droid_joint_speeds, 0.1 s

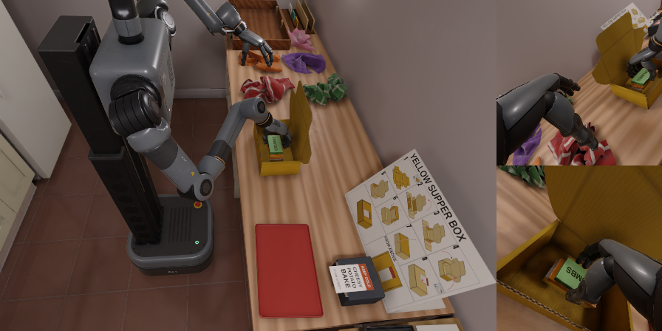R joints 22 13 -54 103 -7 -84 61, 512 29 882, 1 1 -100, 100 2 1, 59, tips 17 8 124, 27 83 125, 6 84 125, -16 83 121. L joints 35 131 -69 141 48 5 57, 449 325 1057, 16 -20 -97, -92 33 -22, 96, tips 17 12 122, 29 -106 123, 6 -107 125, -18 -107 121. Torso joints 709. Base. Camera 278 -780 1743, 10 62 -78, 99 -9 6

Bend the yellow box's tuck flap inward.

[0.00, 0.00, 0.00, 0.00, 0.00, 0.00, 0.00, 0.35, 0.000, 0.000, 0.000, 0.000, 0.000, 0.000, 0.000, 0.000, 0.000, 0.000, 0.000, 0.000, 0.00, 0.00, 0.00, 0.00, 0.00, 0.00, 0.00, 0.00, 0.000, 0.000, 0.000, 0.000, 0.000, 0.000, 0.000, 0.000, 0.000, 0.000, 0.000, 0.000, 0.000, 0.000, 0.000, 0.00]
